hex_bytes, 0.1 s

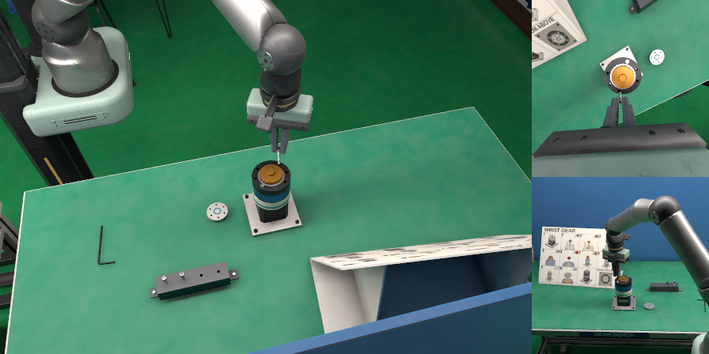R 16 645 573, 0 100 0, -98 0 21, 7. Camera 827, -1 79 61, 100 2 0

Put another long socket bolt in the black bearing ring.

80380F80D800800800FFF
